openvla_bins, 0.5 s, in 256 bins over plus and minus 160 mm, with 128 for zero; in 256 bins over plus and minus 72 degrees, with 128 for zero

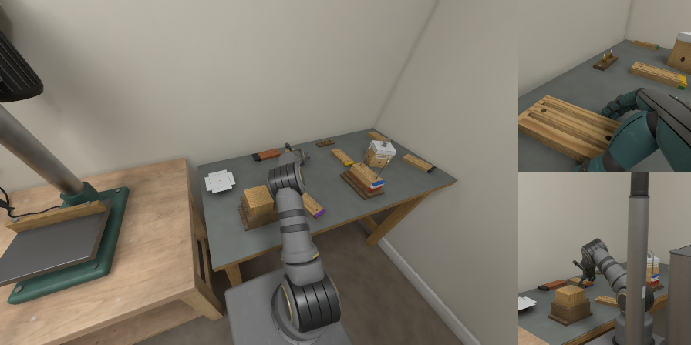R 212 -71 956, -23 20 95, 92 -27 28, 72, tips 13 -3 104, 18 82 105, 4 82 105. Base. Camera 631, 0 -72 -69

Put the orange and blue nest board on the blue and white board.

128 128 128 128 128 128 184 128 136 128 128 122 128 128 121 128 128 128 128
